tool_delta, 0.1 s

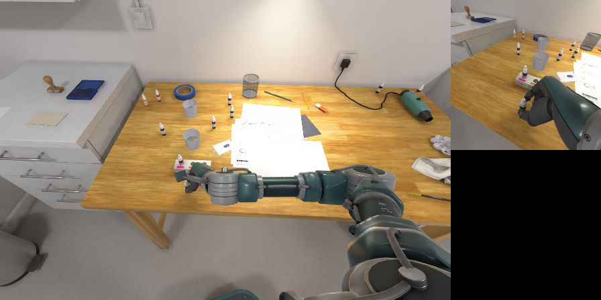R -124 573 327, -52 85 -4, -7 0 100, 4, tips 15 31 124, 16 57 125, 7 44 67, -10 40 59, -21 40 53. Base. Head -17 50. Camera 615, 0 77 64, 100 0 0

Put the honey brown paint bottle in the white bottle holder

R509505485500500500496t501511497i502489496m500500498r500500499l500501499 B500500500
